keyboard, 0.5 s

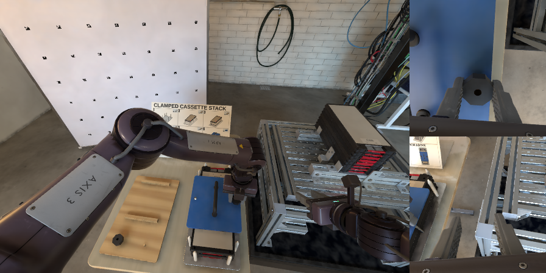R 315 499 279, -10 65 76, 99 0 13, 41. L 120 631 337, 0 100 0, 99 0 -17, 34. Base. Camera 714, 0 67 74, 100 0 0

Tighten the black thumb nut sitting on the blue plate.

L> e61 x34
